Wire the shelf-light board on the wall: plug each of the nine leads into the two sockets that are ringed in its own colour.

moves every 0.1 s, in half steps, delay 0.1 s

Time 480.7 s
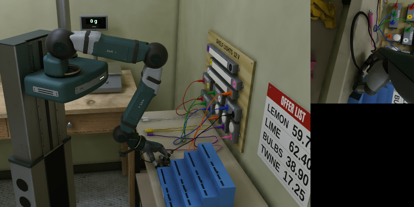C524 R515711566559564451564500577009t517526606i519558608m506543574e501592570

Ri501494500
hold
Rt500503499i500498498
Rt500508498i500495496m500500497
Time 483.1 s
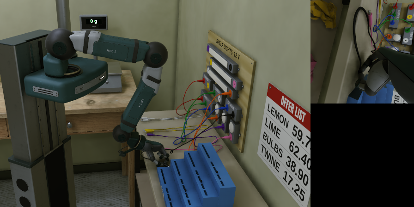C524 R515711566559565451564500577001t516534607i519555609m506545563e501592570

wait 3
R500506500t504521484i506475479
R500508500t503517487i505478483m500500499
Rt503513491i504481487
Rt502509493i503485490
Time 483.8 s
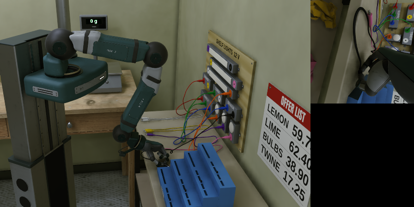C524 R515711566559564451563500577001t515534608i519554609m506545562e501592571

Rt502506495i503487492
Rt501504496i502489493
Rt501503496i502490494
Rt502503497i502491495
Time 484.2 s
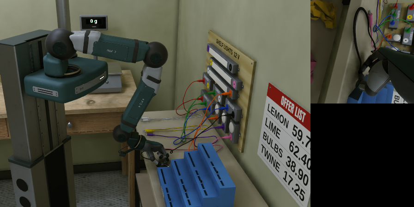C524 R515711566559565451563500577001t515533607i520554609m506545562e501592571

Rt502502498i500492496
Rm500500501
R500500500t502501498
Rm500499502
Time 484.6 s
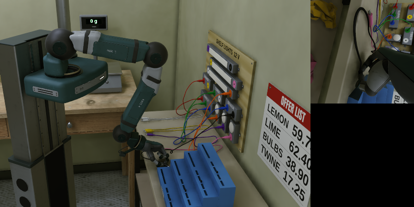C524 R515711566559565452563500577002t515533607i519554609m506545563e501592571

hold
hold
hold
R500500500
hold
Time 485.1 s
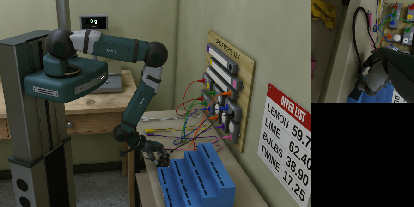C524 R515711566559565452563500577002t516532607i519553609m506544564e501591571

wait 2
R500504500t500502498i501495497
R499506497t500501499i500498499
R499506497t500499500i500501500
Rt501496500i500503500
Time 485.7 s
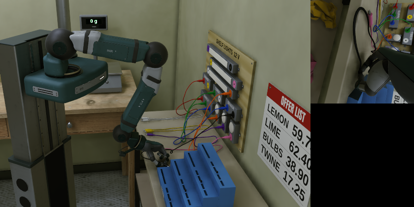C524 R515711566559565451564500577002t516532607i519554609m506544564e501592570

Rt500494502i499505500
Rt501491501i499513499m500501503
Rt500495499i498514499m500500504
Rt501500498i498512499m500500506
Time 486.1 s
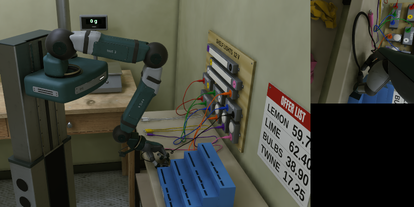C524 R515711566559565451564500577016t516524608i518565608m506545566e501592570

Ri500502500m500500506
R500500500t501501499m500499506
Rt501502499i501495499m500499502
Rm500499498
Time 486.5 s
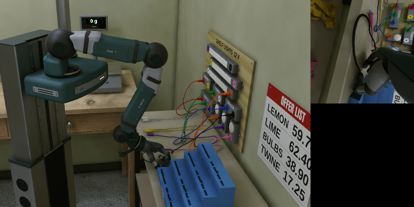C524 R515712566559565451564500577014t517526606i518567607m506544573e501592570

Rt500503500i500496499
Rt501505499i501495499m500500497
Rt501505499i501495499m500500497
Rt501505499i501495499m500500497
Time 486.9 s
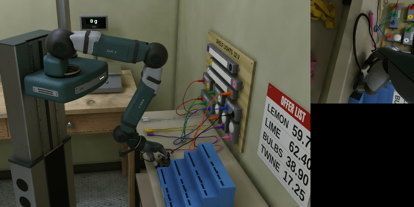C524 R515712566559565451563500577007t518530605i519561606m506543569e501592570

Rt500504499i500496499m500500497
Rt500504499i500496499m500500497
Rt501506499i501495499m500500497
Ri501495499
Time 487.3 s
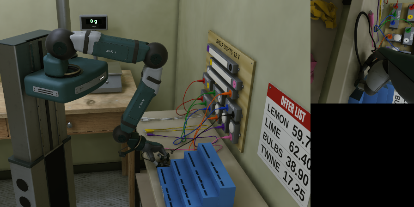C524 R515712566559565451563500577002t518534605i519558606m507543565e501592570

Rt501507498i501494498m500501498
Ri501493498
Rt500508496i501493497
Rm500501499
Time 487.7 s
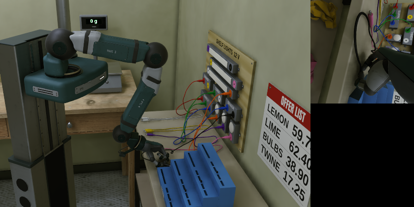C524 R515711566559565451563500577001t518535606i519557607m506544563e501592571

hold
R497502503500498500500
R490502509500496500500
R483502515500494500500
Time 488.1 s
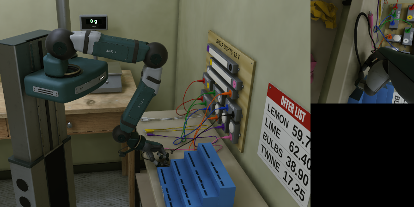C524 R514711567559564452563500578001t517535606i519557607m506545563e501592571

R481502516500494500500
R481502514500494500500
R484502513
R490502509500496500500
